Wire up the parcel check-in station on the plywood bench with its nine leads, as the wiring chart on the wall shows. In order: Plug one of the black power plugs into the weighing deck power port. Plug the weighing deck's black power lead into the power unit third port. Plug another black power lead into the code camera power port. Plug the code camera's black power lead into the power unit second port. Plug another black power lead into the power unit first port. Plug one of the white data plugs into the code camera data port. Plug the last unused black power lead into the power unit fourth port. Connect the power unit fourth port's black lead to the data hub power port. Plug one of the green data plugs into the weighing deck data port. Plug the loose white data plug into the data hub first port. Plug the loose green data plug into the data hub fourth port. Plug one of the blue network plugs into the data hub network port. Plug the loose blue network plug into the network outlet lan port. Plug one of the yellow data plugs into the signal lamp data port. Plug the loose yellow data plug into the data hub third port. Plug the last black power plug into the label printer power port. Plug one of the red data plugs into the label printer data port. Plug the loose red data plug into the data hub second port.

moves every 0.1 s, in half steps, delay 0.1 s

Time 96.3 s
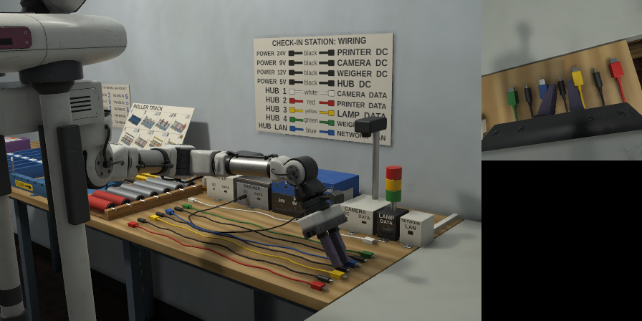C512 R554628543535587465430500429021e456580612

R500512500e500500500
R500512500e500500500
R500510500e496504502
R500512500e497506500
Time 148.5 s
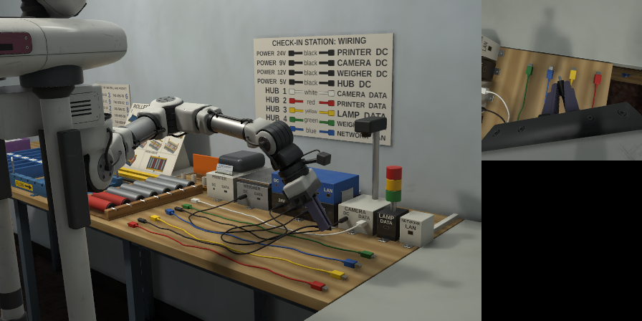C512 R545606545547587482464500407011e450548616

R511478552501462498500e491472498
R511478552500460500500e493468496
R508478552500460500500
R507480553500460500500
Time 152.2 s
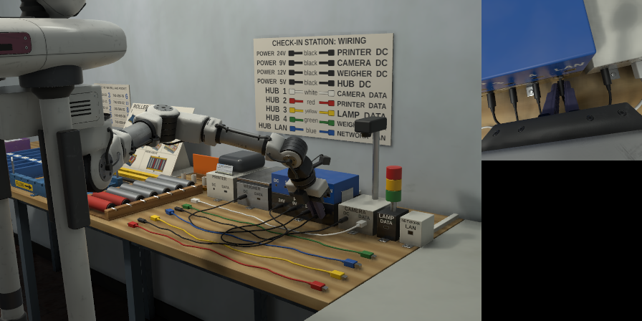C512 R553625624534587536572500431011e446554619

R515500516
R515498516
R519498521
R502500501503500497500
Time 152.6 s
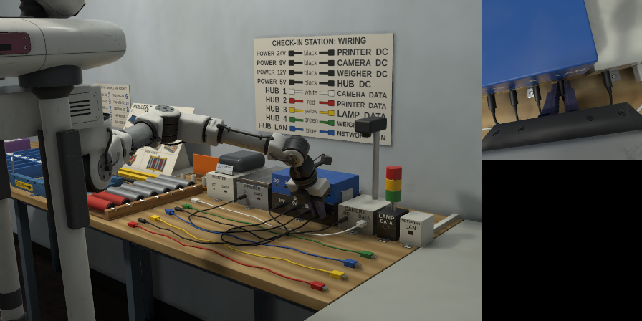C512 R554625624533588535572500431011e447555618

hold
hold
hold
hold
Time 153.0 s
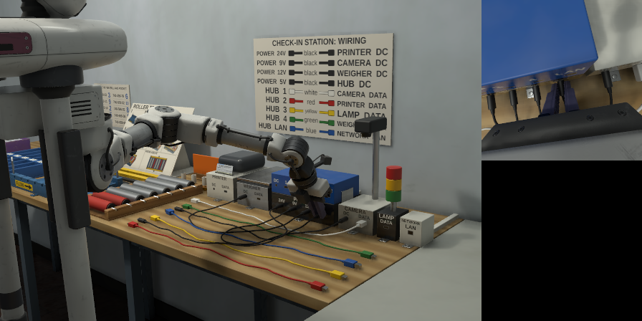C512 R554625624534587536573500431011e446555619

hold
R500498500501502498500
hold
R498498499
R498498499501500498500
hold
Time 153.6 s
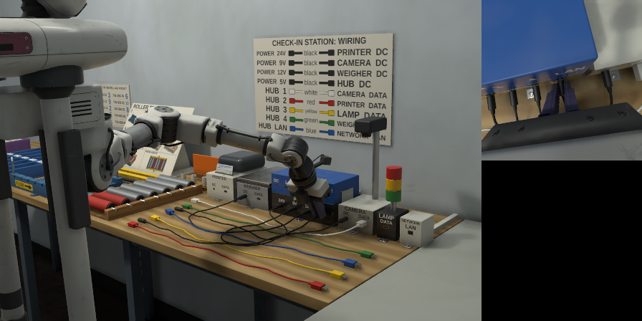C512 R554625624534587536572500431011e446555619

hold
R498498499500500500510
hold
hold
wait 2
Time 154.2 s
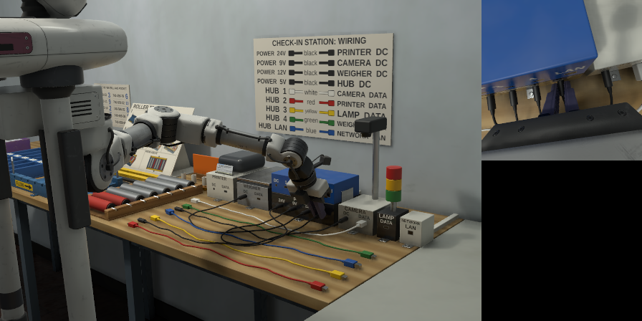C512 R554625624535587536572500431017e445555619

hold
R498496499
R492480491
R479460482500498500500e482472503
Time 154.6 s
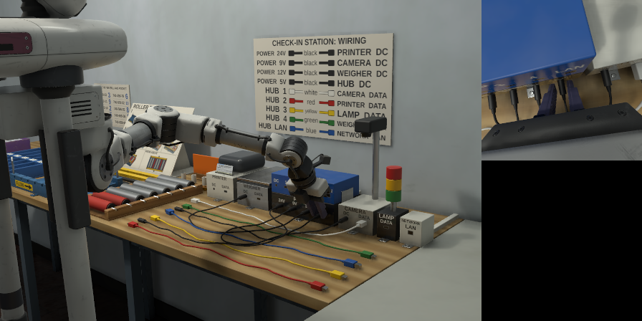C512 R553624624535587536572500431021e445555619

R460448482500492500500e470458504
R442444487500486500500e459454505
R423454500500476500500e447460507
R409464511499466502500e442462506
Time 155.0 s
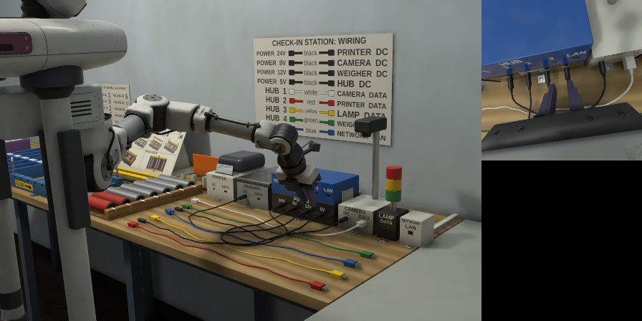C512 R544613621533586539577500436021e439547620

R402470516499462502500
R401472518500462500500
R399478516500462500500e436474501
R399482516499462502500e439472498
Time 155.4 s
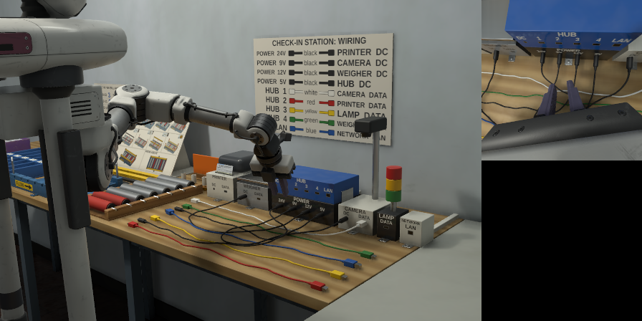C512 R523607624521586546591500459021e426541621

R401488518499462502500e440478496
R401494518500462500500e439482495
R399502516500462500500e437494496
R400504515499462502500e435522502
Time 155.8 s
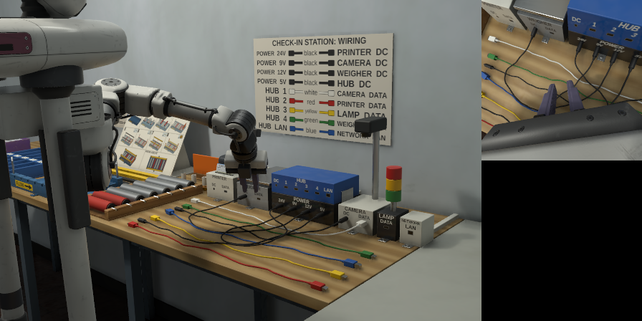C512 R502605628508586550599499485021e413536620

R402508516499462502500e435530502
R402512516500462500500e436518495
R402512516500462500500e437502488
R400516515499462502500
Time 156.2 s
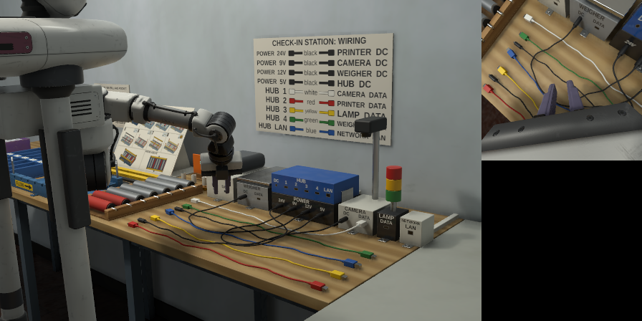C512 R481607631495587550599499512021e398539620

R400518515500462503500
R402518513500462500500
R402518513500462500500e436502477
R402518513500462500500e438498474
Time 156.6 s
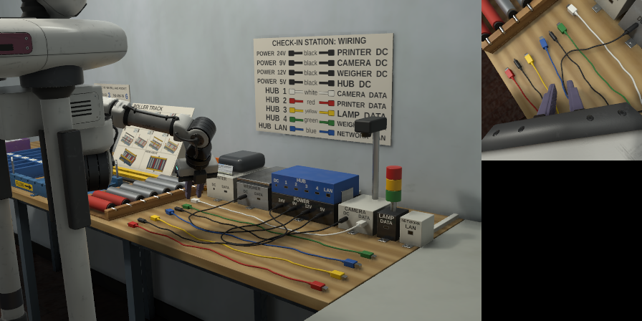C512 R460610634481587546592499539021e385541616

R402518513499464502500e438500471
R402518513499464502500
R403522517499466502500
R411528521502470501500
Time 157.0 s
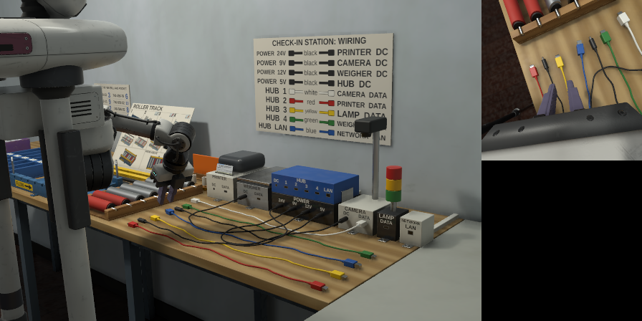C512 R440614637469587539579500562021e371541610

R427536527502478501500e457514476
R443540530500488500500e469514481
R458538527e478514486
R471532522500498500500
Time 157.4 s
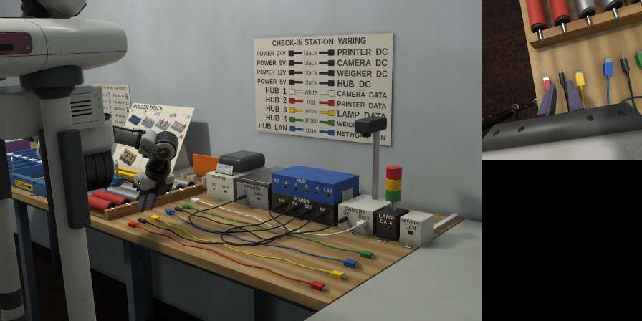C512 R425622643464587535569500572021e361545605

R485518514
R495508506
hold
hold
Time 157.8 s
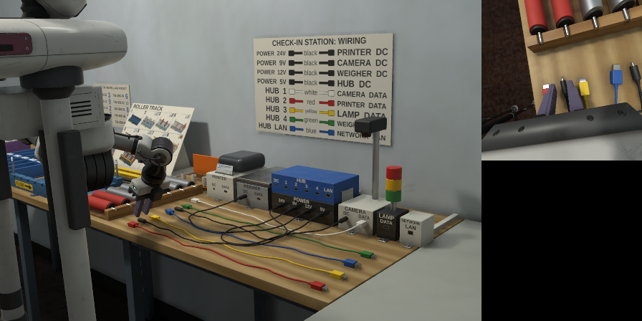C512 R422625646464587534569500572021e359547604

hold
R501502498
R503506500
R503510500500502500500
R503512500
R503512497
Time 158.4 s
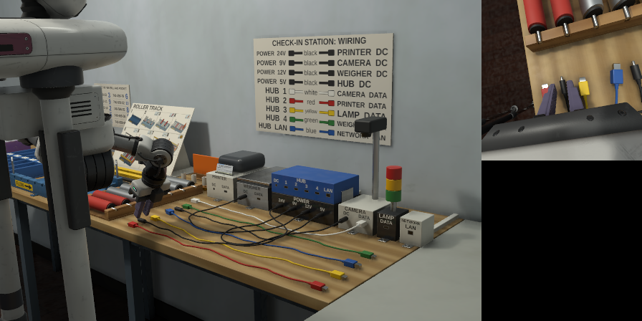C512 R422627646464587535569500572021e360548604

R501512498
R500512500
R500512500
R501510498
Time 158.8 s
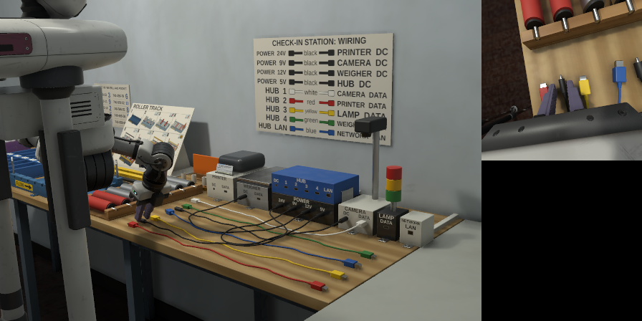C512 R423629645464587535570500572021e360549605

R501510498
R500512500
R499512502
R500500500
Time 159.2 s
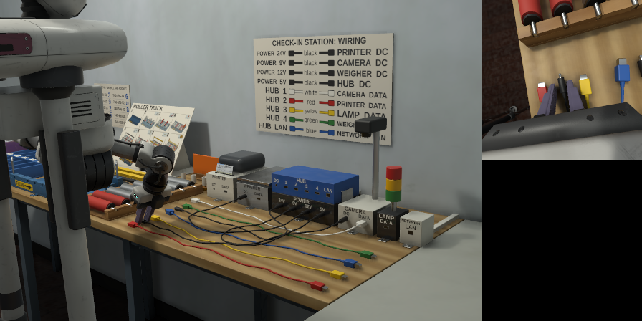C512 R423631645464587535570500572021e360551605

hold
hold
hold
R499500502
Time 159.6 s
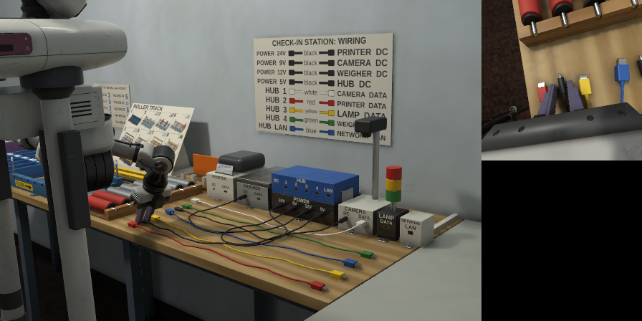C512 R423631645464587535570500572021e360551605

hold
R499500502500500500479
hold
hold
hold
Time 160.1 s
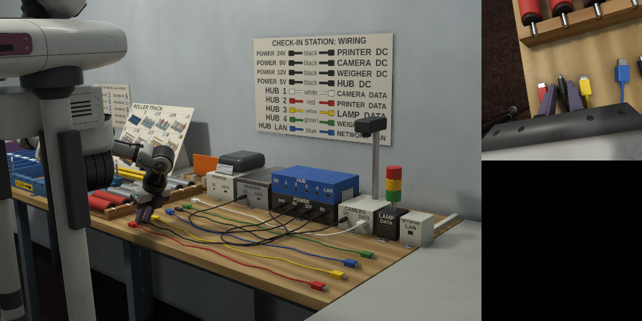C512 R423631645464587535570500572021e360551605

hold
hold
R501496498
R505474497
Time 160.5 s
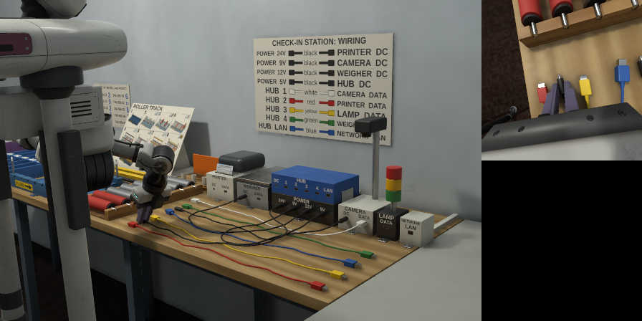C512 R423631645464587535570500572011e360551605

R512448495500504500500
R529434493500514500500e510462498
R551436493500524500500e522462505
R566452496500532500500e531470513
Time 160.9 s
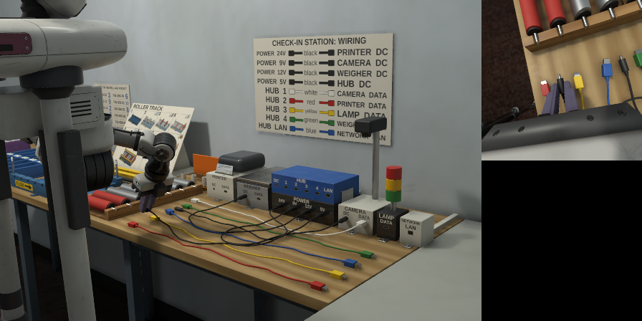C512 R427620644467587537574500567011e360546604

R571470500500536500500
R572480499500538500500
R572482499500538500500
R574480500500538500500
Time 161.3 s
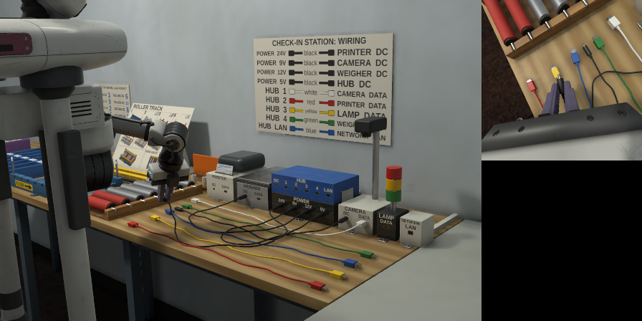C512 R440614644476587544588500548011e367542607

R574480500500538500500
R572482499500538500500e530492515
R572484499501538498500e531490513
R574486497500538500500
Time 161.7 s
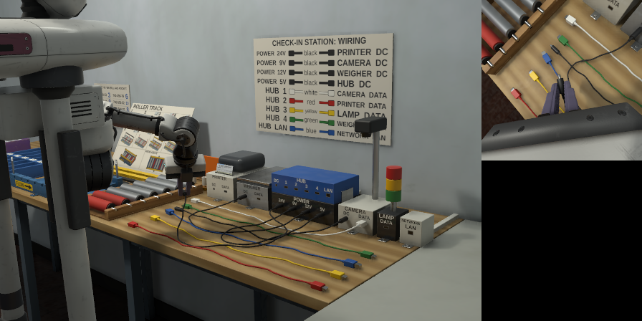C512 R458610643490587549598500519011e373541611

R574486497500538500500
R574488497500538500500
R572490499500538500500
R572494499500538500500e531504513
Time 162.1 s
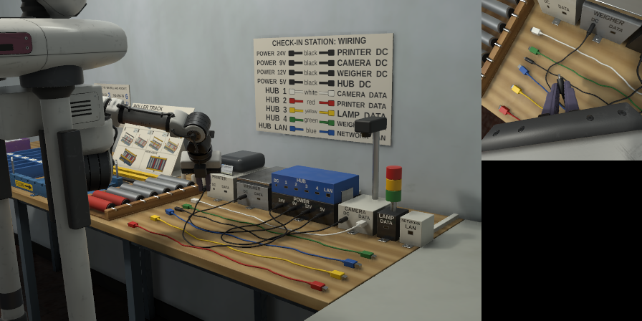C512 R473607643504587550600501491011e380541614

R574496497500538497500e529504512
R572498496500538497500e529508512
R572500496500540500500e534510513
R572506496500540500500e534512513
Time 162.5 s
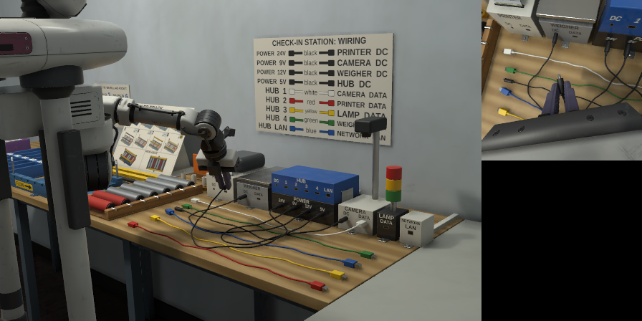C512 R487606642516587547594500467011e387542617

R574508497500538500500e538516514
R577508500500536500500
R579508507500536500500
R572510520500528500500
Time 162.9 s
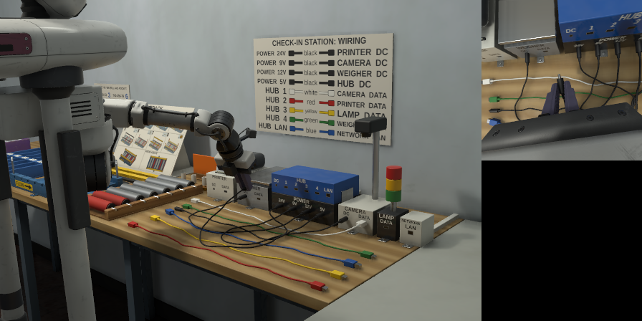C512 R505608642530587540580501439011e396545620

R564510533501516498500e546518511
R548510536501508498500e539510507
R534508531
R518504518
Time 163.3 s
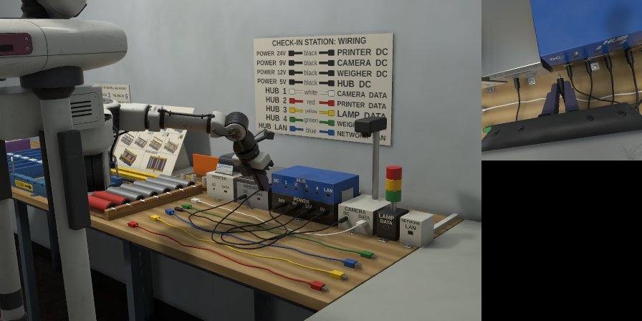C512 R517610648534587536572501431011e405549623

R508500507
hold
hold
hold
R500500503
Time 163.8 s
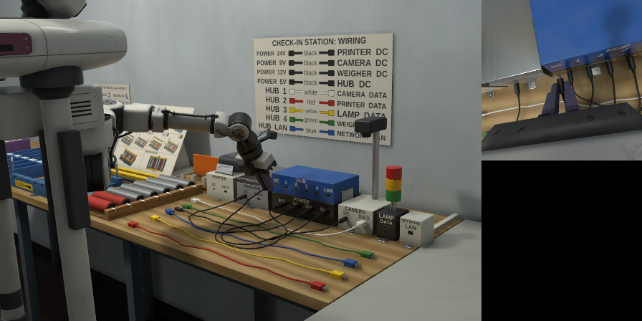C512 R519610650535586537572501431011e408550623

R503500505
R506498505
R508498507
R509498508
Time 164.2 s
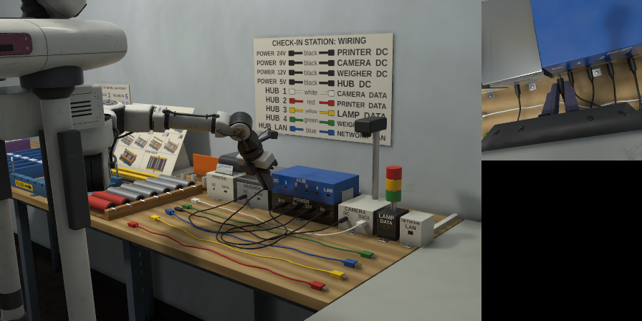C512 R519610650534586537572500431011e409550623

R509500508
R509500508
R508500509
R508498512
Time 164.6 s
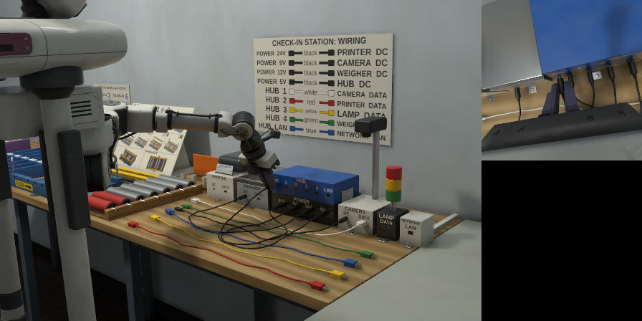C512 R521610652534587536572501431011e410551623

R510498513
R511498515
R513498516
R513498516
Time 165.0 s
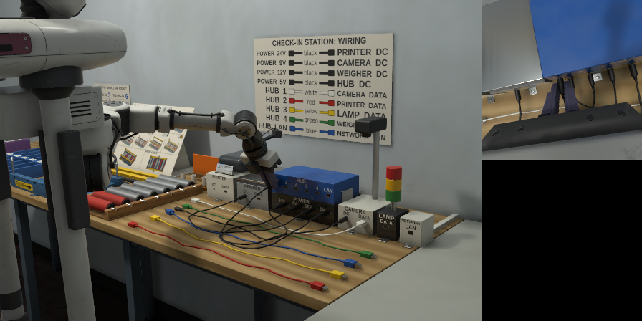C512 R522610653534587535572500430011e412551624

R514498517
R517498520
R502502501501500498500
R502500501503500497500
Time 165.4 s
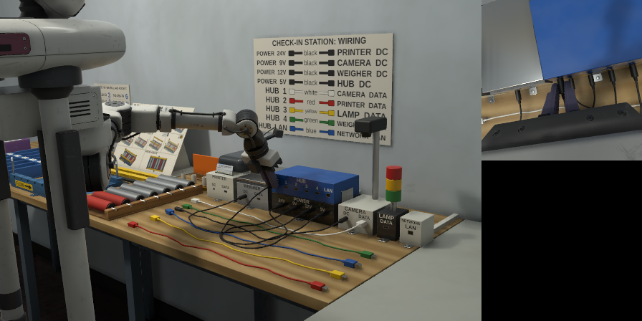C512 R522610653532588535572501431011e413551624

hold
hold
R503500503
hold
R502498501503500497500
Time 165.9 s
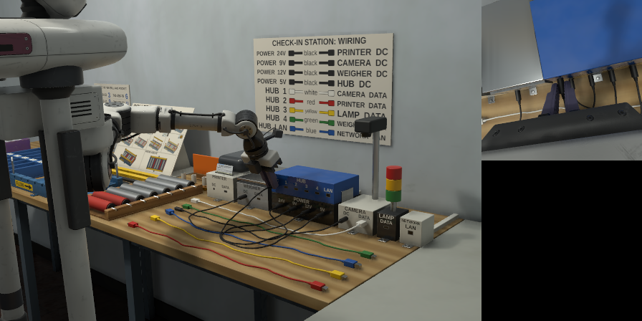C512 R522610653533587535572501431011e413552624

hold
R500498500
hold
R498498499
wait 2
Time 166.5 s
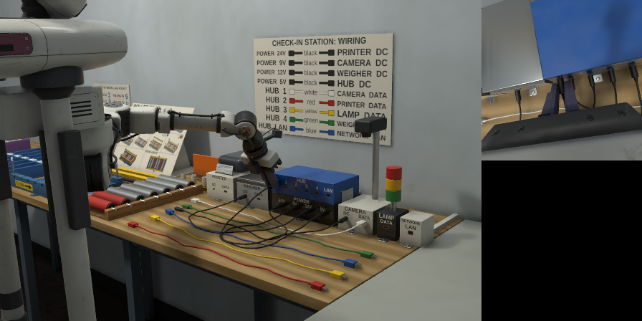C512 R522610653534587536572500431011e412552624

R498498499500500500515
hold
hold
hold
R497494497
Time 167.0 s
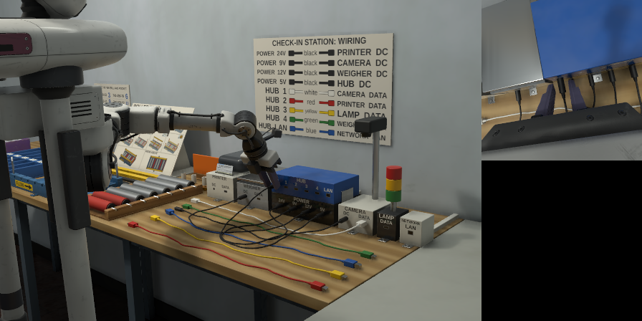C512 R522610653534587536572500431026e412552624

R488476490
R474458481500496500500
R456454481498486499500e465466491
R444466486498476499500e459464489
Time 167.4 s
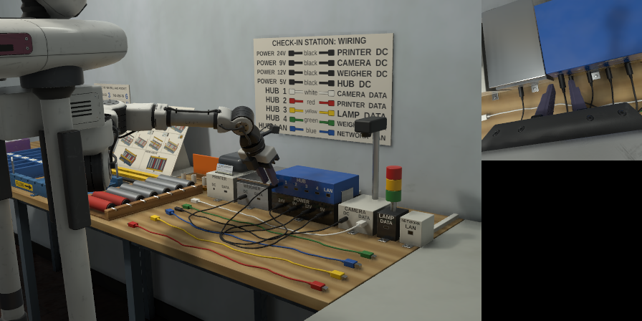C512 R520605651534587537573500432026e409549623

R439484498500468500500e464472490
R441498505500464500500e472482492
R441506507500462500500e477488493
R441508510500460500500e478492495
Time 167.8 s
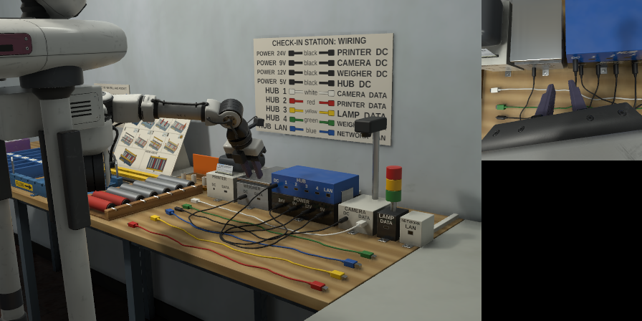C512 R507601650526586543586499449026e401543621

R444508513500462500500e485492495
R447512515499462502500e490494497
R450514518499462502500e491496498
R452514519500462500500e491498498
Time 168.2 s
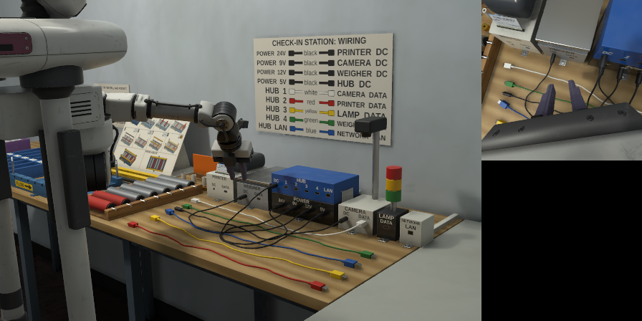C512 R495602652513587548597499475026e397542620

R452514522500462500500
R454514523500462500500
R456516523500462500500
R458516522502462501500
